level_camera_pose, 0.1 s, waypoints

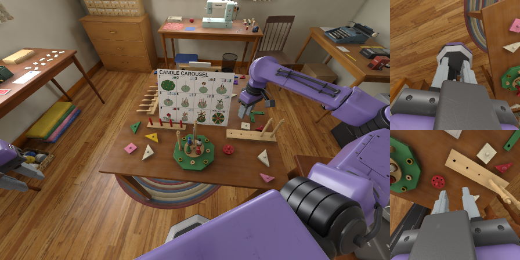R 225 457 448, -2 100 0, 84 1 54, 30. L -440 376 123, 0 100 0, 61 0 80, 27. Base. Camera 1426, 0 79 61, 100 0 0
R556614362498600500584501554030 L390594281500600500561500580027 B500500500

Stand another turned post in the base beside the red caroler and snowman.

R585616365499600500582501557030 L390594281501600500561500580027 B499500500
